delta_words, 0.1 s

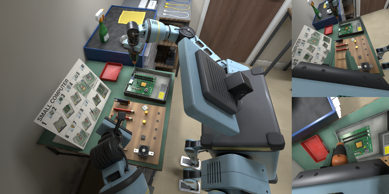R -74 738 851, -1 100 4, 92 3 -40, 33. L -104 585 310, 0 59 81, 81 47 -34, 35. Base. Camera 911, 0 81 59, 100 0 0

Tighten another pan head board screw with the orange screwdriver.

R right 0 tipaway 1 ccw 28 close 33 L right 0 B500500500
